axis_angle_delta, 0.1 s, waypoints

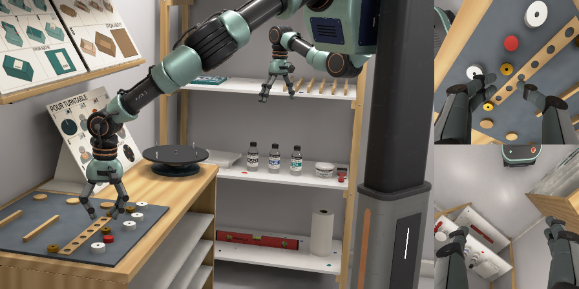R 594 -180 227, 0 0 -100, 0 100 0, 126, tips 0 -75 146, 12 74 147, -12 74 147. L 218 713 58, 6 1 -100, 18 98 2, 33, tips 0 26 146, 12 -25 147, -12 -25 146. Base. Camera -1060 1290 595, 79 -57 -25, -58 -82 3

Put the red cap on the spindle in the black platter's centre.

right position: 0.0 0.0 0.0; rotation: 0.50 -0.86 0.02 0.1
left position: -5.4 1.8 -0.6; rotation: -0.11 0.40 0.91 6.6; gripper: 3.3; index: 0.0 0.0 0.0; middle: 0.0 0.1 0.0
base: 0.0 0.0 0.0
